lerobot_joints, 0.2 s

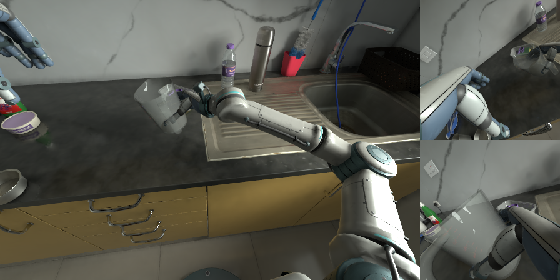R joints 79 51 109 109 -102 -42 104, 596 13 105, 8 88 -47, 100 -8 1, 93, tips 16 -11 122, 22 107 116, 4 106 123, -12 103 120, -28 100 99. L joints 151 54 81 98 -33 -122 86, 446 203 317, 0 0 -100, -100 0 0, 93, tips 15 10 122, 21 -103 119, 4 -105 123, -13 -106 119, -28 -102 98. Torso joints 636. Camera 128 -18 443, 67 -15 -73, -23 -97 0
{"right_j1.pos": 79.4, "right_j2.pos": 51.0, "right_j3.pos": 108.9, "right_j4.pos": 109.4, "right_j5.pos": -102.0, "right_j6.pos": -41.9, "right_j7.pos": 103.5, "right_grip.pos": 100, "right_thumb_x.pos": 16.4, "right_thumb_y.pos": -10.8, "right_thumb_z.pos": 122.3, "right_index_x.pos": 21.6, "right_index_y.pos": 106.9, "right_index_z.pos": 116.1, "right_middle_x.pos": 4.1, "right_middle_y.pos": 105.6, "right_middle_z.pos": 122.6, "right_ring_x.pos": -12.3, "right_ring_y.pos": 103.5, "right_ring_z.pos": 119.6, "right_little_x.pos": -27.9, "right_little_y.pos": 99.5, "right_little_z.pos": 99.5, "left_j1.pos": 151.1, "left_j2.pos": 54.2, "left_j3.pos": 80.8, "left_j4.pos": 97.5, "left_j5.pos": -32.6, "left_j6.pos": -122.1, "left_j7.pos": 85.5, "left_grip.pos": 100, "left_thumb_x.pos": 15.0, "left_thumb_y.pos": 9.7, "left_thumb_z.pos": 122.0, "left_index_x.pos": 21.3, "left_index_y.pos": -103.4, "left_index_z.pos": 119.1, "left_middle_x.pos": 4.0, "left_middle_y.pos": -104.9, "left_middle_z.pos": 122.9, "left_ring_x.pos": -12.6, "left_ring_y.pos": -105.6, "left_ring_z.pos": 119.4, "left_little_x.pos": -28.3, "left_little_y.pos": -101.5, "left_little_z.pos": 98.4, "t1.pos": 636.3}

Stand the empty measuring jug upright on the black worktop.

{"right_j1.pos": 74.6, "right_j2.pos": 51.0, "right_j3.pos": 109.5, "right_j4.pos": 109.2, "right_j5.pos": -98.4, "right_j6.pos": -31.0, "right_j7.pos": 95.4, "right_grip.pos": 94, "right_thumb_x.pos": 11.6, "right_thumb_y.pos": 31.1, "right_thumb_z.pos": 119.3, "right_index_x.pos": 21.0, "right_index_y.pos": 84.7, "right_index_z.pos": 120.4, "right_middle_x.pos": 5.8, "right_middle_y.pos": 78.8, "right_middle_z.pos": 123.5, "right_ring_x.pos": -11.5, "right_ring_y.pos": 88.4, "right_ring_z.pos": 122.7, "right_little_x.pos": -27.8, "right_little_y.pos": 99.6, "right_little_z.pos": 99.4, "left_j1.pos": 151.1, "left_j2.pos": 54.3, "left_j3.pos": 80.8, "left_j4.pos": 97.7, "left_j5.pos": -32.6, "left_j6.pos": -122.1, "left_j7.pos": 85.6, "left_grip.pos": 100, "left_thumb_x.pos": 15.0, "left_thumb_y.pos": 9.7, "left_thumb_z.pos": 122.0, "left_index_x.pos": 21.3, "left_index_y.pos": -103.4, "left_index_z.pos": 119.1, "left_middle_x.pos": 4.0, "left_middle_y.pos": -104.9, "left_middle_z.pos": 122.9, "left_ring_x.pos": -12.6, "left_ring_y.pos": -105.6, "left_ring_z.pos": 119.4, "left_little_x.pos": -28.3, "left_little_y.pos": -101.5, "left_little_z.pos": 98.4, "t1.pos": 637.2}
